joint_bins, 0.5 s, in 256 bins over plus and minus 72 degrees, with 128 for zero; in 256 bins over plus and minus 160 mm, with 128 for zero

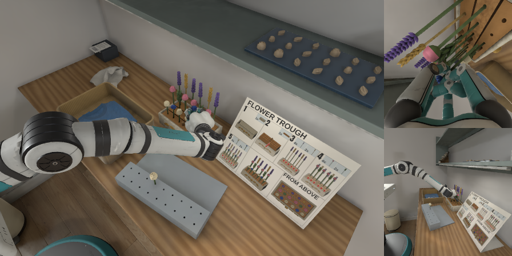R joints 21 66 58 -101 -68 -30, 843 -61 193, 53 76 -36, -82 57 -1, 6, tips 0 -4 143, -11 3 116, 7 13 149, -8 12 148, 21 7 90. Torso joints 702. Base. Camera 379 -506 847, 46 46 -76, 72 -69 2

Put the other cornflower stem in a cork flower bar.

128 133 125 129 128 125 0 128 128 128 128 128 128 128 128 128 128 128 128 128 128 128 128 128 128 128
